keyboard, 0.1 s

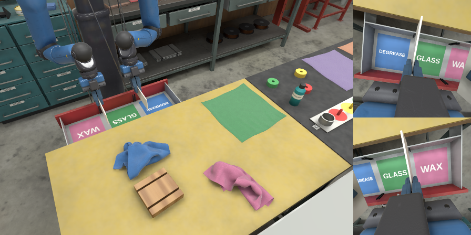R -338 699 748, 12 96 -23, -88 0 -48, 8. L -179 699 835, 17 94 -31, -88 0 -48, 7. Base. Camera 1564, 0 73 68, 100 0 0

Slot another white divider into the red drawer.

R> a1 f2 x8 L> a1 f3 w1 x7
